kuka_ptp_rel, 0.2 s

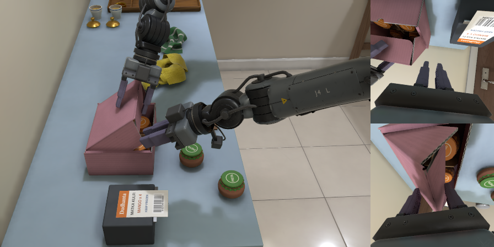R joints 47 11 -102 71 -20 -21 22, 412 106 155, 22 50 -84, -92 -18 -35, 60. L joints -35 27 -25 102 26 -6 23, 326 259 188, 86 -2 -52, 1 100 -2, 20. Torso joints 748. Base. Camera 147 880 754, 12 -77 -63, -99 -16 1

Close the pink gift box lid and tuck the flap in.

R: PTP_REL {A1 -1.94, A2 0.32, A3 -4.92, A4 0.26, A5 11.50, A6 -2.46, A7 -5.46}
R: GRIP(59.5)
L: PTP_REL {A1 -0.01, A2 0.02, A3 0.01, A4 0.11, A5 0.00, A6 -0.08, A7 -0.02}
